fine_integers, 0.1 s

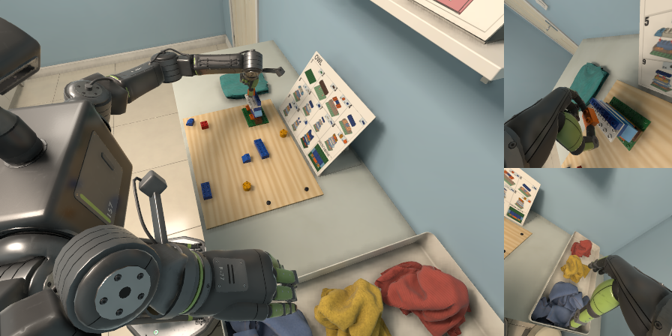R 370 -261 414, 0 0 -100, 100 0 0, 96, tips 15 -12 123, 21 106 124, 4 106 125, -13 107 122, -28 104 102. L 497 539 150, -17 3 -99, -20 -98 0, 16, tips 17 -25 107, 17 -67 108, 6 -45 63, -10 -43 56, -22 -42 50. Base. Camera 377 -349 820, 7 59 -80, 99 -16 -3
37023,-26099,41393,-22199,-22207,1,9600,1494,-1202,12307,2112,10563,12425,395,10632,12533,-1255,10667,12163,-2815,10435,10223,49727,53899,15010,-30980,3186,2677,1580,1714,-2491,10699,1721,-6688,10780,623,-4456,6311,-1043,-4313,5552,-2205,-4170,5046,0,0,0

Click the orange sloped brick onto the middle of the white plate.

37037,-26098,41399,-22200,-22209,13,9600,1492,-1200,12307,2113,10562,12425,393,10631,12533,-1256,10666,12164,-2816,10434,10224,49535,54327,14446,-31195,741,2815,43,1823,-4332,9946,2045,-4963,9911,624,-4412,6314,-1066,-4343,5540,-2144,-4120,5083,1,-7,-1
